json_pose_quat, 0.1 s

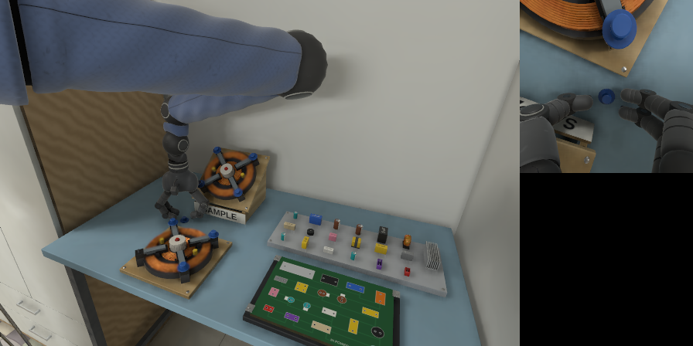R 652 -42 15, 0 0 -100, -51 86 0, 40, tips 0 -32 159, 15 30 160, -15 31 160. Base. Camera 87 -697 583, 76 48 -44, 54 -84 1
{"arm": {"position": [0.652, -0.042, 0.015], "rotation": [0.001, 0.262, -0.965, 0.000], "gripper": 0.040, "thumb": [0.000, -0.032, 0.159], "index": [0.015, 0.030, 0.160], "middle": [-0.015, 0.031, 0.160]}, "base": [0.000, 0.000, 0.000]}

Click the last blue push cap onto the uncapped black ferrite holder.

{"arm": {"position": [0.651, -0.042, 0.003], "rotation": [0.002, 0.262, -0.965, 0.000], "index": [0.015, 0.031, 0.160]}}
